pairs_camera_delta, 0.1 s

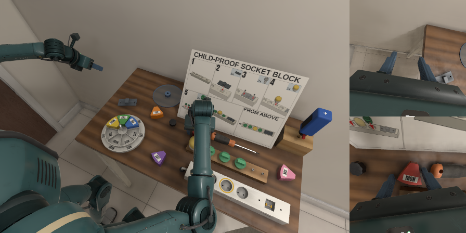R 98 69 766, 5 44 90, 99 10 -10, 66. L -381 -240 867, 30 4 95, 88 39 -29, 54. Base. Camera 692, -1 -57 -82

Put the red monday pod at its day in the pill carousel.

R: position x=+1 y=-1 z=+1 rotation rx=+0.0 ry=-0.3 rz=-0.4 grip=-16 | base forward=+0 left=+0 turn_left=+0.0
